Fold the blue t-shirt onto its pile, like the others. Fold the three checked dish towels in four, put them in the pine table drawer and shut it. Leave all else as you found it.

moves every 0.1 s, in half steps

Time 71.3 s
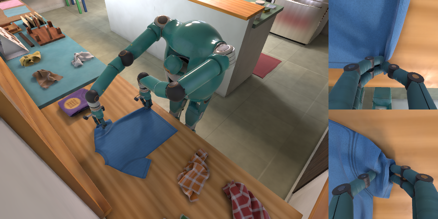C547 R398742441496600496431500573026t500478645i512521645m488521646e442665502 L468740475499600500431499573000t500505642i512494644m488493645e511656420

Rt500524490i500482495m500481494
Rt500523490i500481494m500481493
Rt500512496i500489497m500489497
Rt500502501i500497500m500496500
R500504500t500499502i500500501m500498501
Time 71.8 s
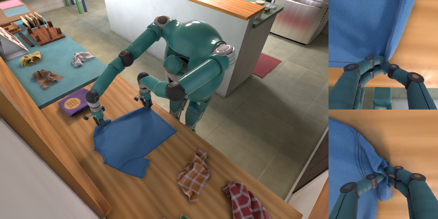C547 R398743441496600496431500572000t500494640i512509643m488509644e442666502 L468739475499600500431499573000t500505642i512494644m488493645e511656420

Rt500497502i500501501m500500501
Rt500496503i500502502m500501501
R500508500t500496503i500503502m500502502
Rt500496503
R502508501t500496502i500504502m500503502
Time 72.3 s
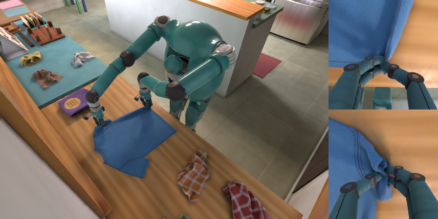C547 R398743441496600496431500572001t500491643i512509644m488509645e444665500 L468740475499600500431499573000t500505642i512494644m488493645e511656420

R502508501t500493502i500506502m500506502
R502506501t500491502i500508502m500508501
Rt500491502i500508502m500509502
Rt500492502i500508502m500509502
Rt500493502i500507502m500507502
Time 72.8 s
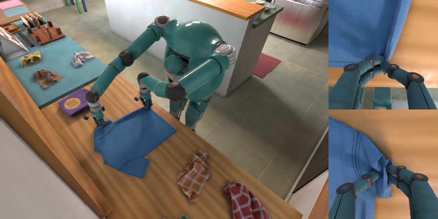C547 R398742441496600496431500572015t500483644i512515645m488515646e442665502 L468740475499600500431499573000t500505642i512494644m488493645e511656420

Rt500500501i500501501m500500501
R499506502t500508498i500494499m500494499
Rt500516494i500488496m500488496
R502506501t500518492i500486495m500486494
Rt500515493i500488496m500487495
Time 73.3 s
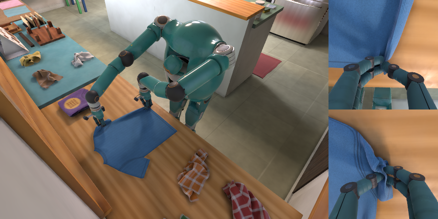C547 R398743441496600496431500572000t500493641i512508643m488508643e442666502 L468740475499600500431499573000t500505642i512494644m488493645e511656420

Rt500508497i500493498m500492498
R500504500t500505499i500496499m500495499
Rt500502500i500498500m500497500
R503506499t500500501i500500501m500499501
Rt500499501i500500501m500500501
Rm500499500
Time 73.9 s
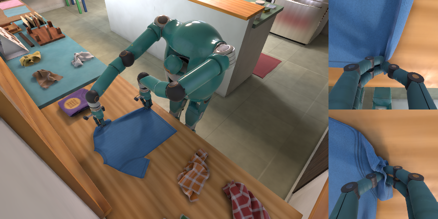C547 R398743441496600496431500573000t500492643i512508645m488508645e443665501 L468740475499600500431499573000t500505642i512494644m488493645e511656420

hold
Rt500504499i500497499m500496499
Rt500510496i500492497m500491497
R503506499t500514493i500489495m500489495
Rt500513494i500489496
R503504499t500520488i500483492m500483491
Rt500522487i500482491m500481491
Ri500482491
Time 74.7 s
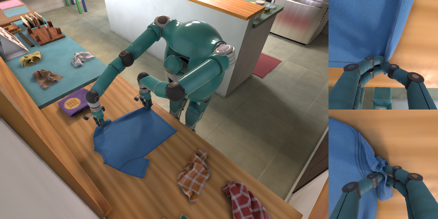C547 R398743441496600496431500573000t500494643i512506644m488507645e442665501 L468740475499600500431499573000t500505642i512494644m488493645e511656420

R503506499t500522486m500481490
Rm500480490
hold
hold
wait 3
R501498498 L500500500502500501500
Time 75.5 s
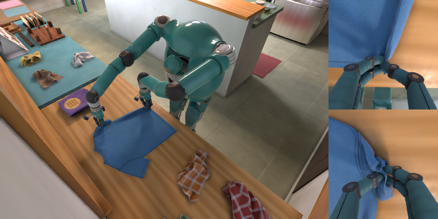C547 R398743441496600496431500573000t500494643i512506644m488507645e443665501 L468740475499600500431499573000t500505642i512494644m488493645e511656420

R504490497499500502500 L501498498
R504484497496500503500i500482491 L501496498503500504500
R503480499 L501496498503500504500
R504478495497500501500 L503498499504500502500
R506476492 L504498497504500502500
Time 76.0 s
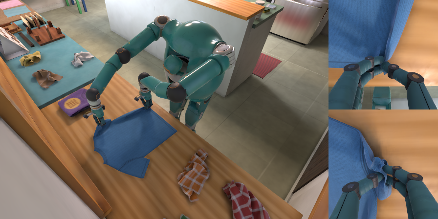C547 R399738439495600494431500572000t500494643i512506644m488507645e437664507 L468739475496600503431496573000t500505642i512494644m488493645e513656418

R508474493498500504500 L504498497505500503500
R512472490499500506500 L504496497508500506500
R513470486499500506500 L504494495508500506500
R515468483498500508500 L504494495508500506500
R519470480500500509500 L505494494507500508500
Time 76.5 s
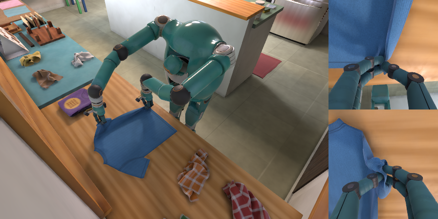C547 R402730436489599493431497573000t500494643i512506644m488507645e434659509 L469737474492599509432488572000t500505642i512494644m488493645e517656413

R521474479501500507500 L505496494507500508500
R523476476499500506500 L505496494510500507500
R525478472498500508500 L505496494510500507500
R528482469498500508500 L505496494508500506500
R532484467498500508500 L505498494507500508500
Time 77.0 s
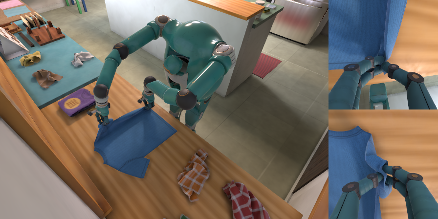C547 R409724429481598492432493573000t500494643i512506644m488507645e436656505 L470736472484597517433477571000t500505642i512494644m488493645e523657407

R532488467498500508500 L505500494507500508500
R532492467497500510500 L505500494508500506500
R529500468497500510500 L506500492508500506500
R531508468496500509500 L508500493510500507500
R532514467496500509500 L509502491507500508500
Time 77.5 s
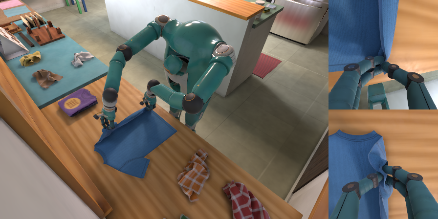C547 R417723420473596490433489573000t500494643i512506644m488507645e442655499 L471736471478595524435467569000t500505642i512494644m488493645e530659402

R531518468496500509500 L509502491507500508500
R526522470496500509500 L508504493508500506500
R524524474496500509500 L506502492508500506500
R522524477496500509500 L505502494508500506500
R519524480496500507500 L505502494506500505500
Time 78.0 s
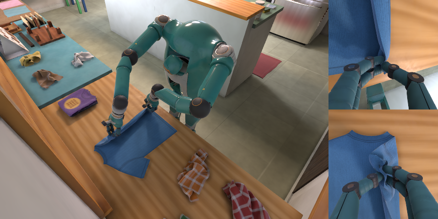C547 R424728412465593486434486573000t500494643i512506644m488507645e450658493 L473736468472591530437459566000t500505642i512494644m488493645e538661399

R519524480496500507500 L507504495505500504500
R515526483496500507500 L505504494505500504500
R514528485495500506500 L505504494506500505500
R513530486494500508500 L504504495506500505500
R512532488496500509500 L504506495505500504500
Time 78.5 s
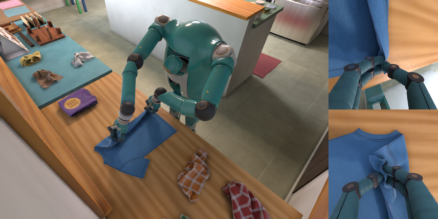C547 R428735407459590483434485574000t500494643i512506644m488507645e458663489 L475737467467588535439453564000t500505642i512494644m488493645e543663396

R509530491496500507500 L503504495505500504500
R505518494
R501508498499500502500
hold
hold
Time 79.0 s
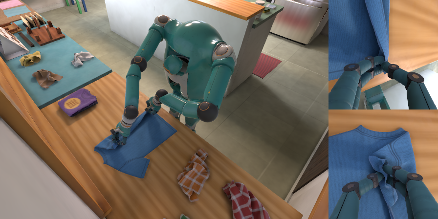C547 R429739406456588481435483574000t500494643i512506644m488507645e462666488 L475737466466587536440450563000t500505642i512494644m488493645e545663396

L502502501
Rt500520488i500483492m500482491 Lt500482489i500516492m500516492
R501500498498500499500t500515492i500488495m500487494 L500500500496500498500t500486493i500512494m500513494
R501498498497500496500t500512494i500490496m500489495 L500498500495500496500t500488494i500511495m500511495
R501498498497498496500t500507496i500494497m500493497 L501498498494502495500t500492497i500507497m500507497
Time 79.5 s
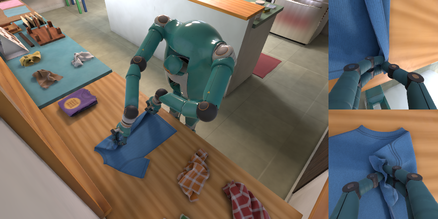C547 R429739406457588480435485574000t500494643i512506645m488507645e461665488 L475738466467588535439452564000t500505642i512493645m488493645e544663396

R501500498497498496500t500498500i500502500m500501500 L502500496492500494500t500503501i500498500m500499500
R502500496t500492502i500508501m500507501 L504500497493500492500t500510503i500493501m500493501
R502498496496500498500t500491503i500509502m500508502 L504500497495500493500t500511503i500493501m500493501
R504498495495500497500t500489502i500510501m500510501 L502500496494500495500t500512502i500491501m500491501
R504500497497498496500t500494501i500506501m500506501 L503500495492500494500t500506501i500494501
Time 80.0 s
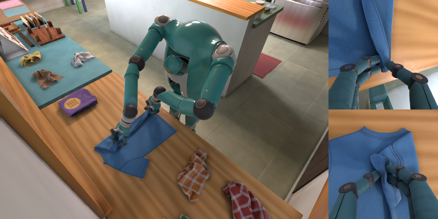C547 R430739405459588477434489574014t500484645i512515646m488515647e459665489 L476738465472592529437460567013t500516645i512486646m488486646e541661397

R504500497497498496500t500495500i500504500m500504500 L504500495491500491500t500505500i500495500m500495500
R503500495495498496500t500496500i500504500m500504500 L504500495491500491500t500504500i500496500m500496500e479482507
R505500494494498495500m500504500 L504502495491500491500i500496500m500496500
R505498494494500495500t500497500i500504500m500504500 L505500494489500490500t500504500i500496500m500496500
R505500494495500496500t500497500i500504500m500504500 L508500493489500490500t500503500i500496500m500496500
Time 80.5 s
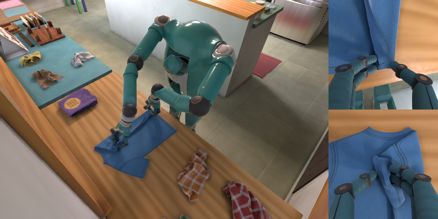C547 R431739404463589473432495574026t500478645i512521646m488521647e457665491 L478738464480596521434471569026t500522645i512479646m488479646e535657399

R507500495495498496500t500496500i500504500m500504500 L506500492489500490500t500504500i500496500m500496500
R508500493495498496500t500496500i500504500m500504500 L509502491489500490500t500504500i500496500m500496500
R507498490495498496500t500497500i500503500m500503500 L510502489489500490500
R513498486495498496500t500498500 L512500486489500490500
R518498482495498497500t500498500i500502500m500502500 L512496484489500490500t500501500i500498500m500498500
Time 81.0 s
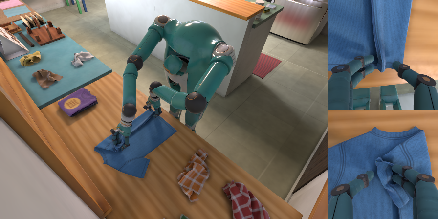C547 R433739401467589469431500573036t500473645i512526647m488526647e457665491 L480738461488599512432483572036t500527645i512474646m488474646e531655401

R522494477 L514494480489500490500t500501500
R522492477496500498500 L515492474490500488500t500502500
R520490481495500497500t500499500i500501500 L517490470488500488500i500499500
R513488486 L517490470489500490500t500501500
R504484495501498498500 L517486470494500495500
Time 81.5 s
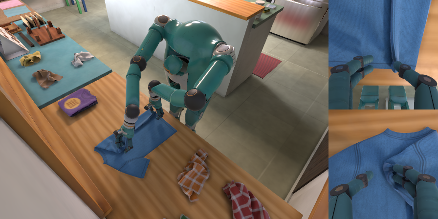C547 R439736396469588465431504572039t500471646i512528647m488528647e462665488 L485736454499600501431498573040t500529645i512472646m488472646e531650401

R500480504504500497500 L516482468
R495472515505500498500 L513476464
R491464522505500498500 L512472461
R488456530505500498500 L510466458
R486450538506500496500 L509460455
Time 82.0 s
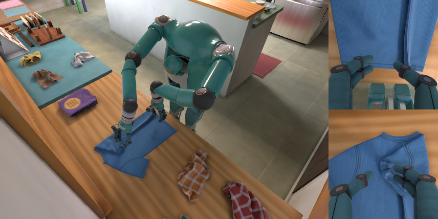C547 R437728400471590469431502572040t500471646i512528647m488528647e453659491 L489729443499600500431499573040t500529645i512472646m488472646e539644396

R482442545506500496500 L509456453
R477438551506500496500e441468542 L508452453
R473432560507502499500e440466549 L505448449
R472436562507502499500 L504450451
R481460539 L503470470
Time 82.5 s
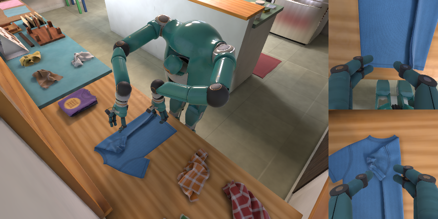C547 R431711415472592474431500573040t500471646i512528647m488528647e437650503 L490716430499600501431499573040t500529645i512472646m488472646e550635392

L501490489
R500500500 L501500498
hold
R499502497m500499500 L499498497m500499500
R493518492t500506499i500496499m500495499 L502496483e507490499
